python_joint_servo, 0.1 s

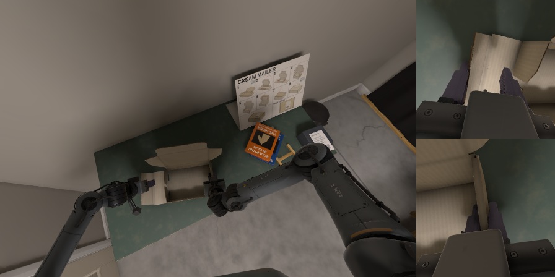R joints 52 19 -127 98 6 -76 118, 354 -48 33, 65 0 -76, 2 -100 2, 13. L joints -12 41 -15 107 -53 -42 88, 355 265 62, 27 -22 -94, 3 -97 24, 51. Torso joints 758. Base. Head -8 68. Camera 216 -8 886, 37 -5 -93, -14 -99 0
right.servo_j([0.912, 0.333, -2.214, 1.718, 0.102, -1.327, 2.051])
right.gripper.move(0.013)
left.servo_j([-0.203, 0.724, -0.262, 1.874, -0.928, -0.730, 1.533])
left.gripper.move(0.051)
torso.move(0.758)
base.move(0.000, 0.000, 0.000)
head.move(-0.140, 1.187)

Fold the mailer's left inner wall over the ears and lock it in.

right.servo_j([0.914, 0.317, -2.231, 1.706, 0.112, -1.332, 2.056])
right.gripper.move(0.000)
left.servo_j([-0.199, 0.714, -0.269, 1.877, -0.927, -0.733, 1.533])
left.gripper.move(0.011)
